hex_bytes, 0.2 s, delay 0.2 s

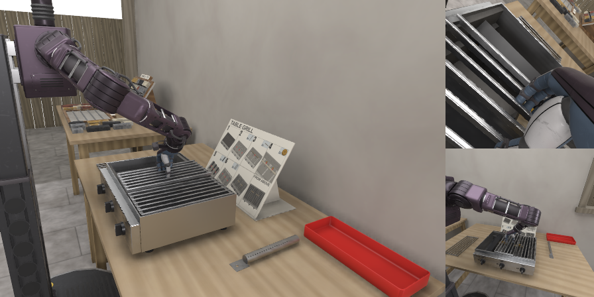R -192 414 997, 0 100 0, -55 0 84, 47, tips 13 9 105, 17 69 105, 3 69 105, -11 68 102, -23 65 92. Base. Camera 537, 1 31 95, 100 -3 0

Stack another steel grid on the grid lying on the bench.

8008017B980080080099A800800800800800800800800800800800800800800800800800800
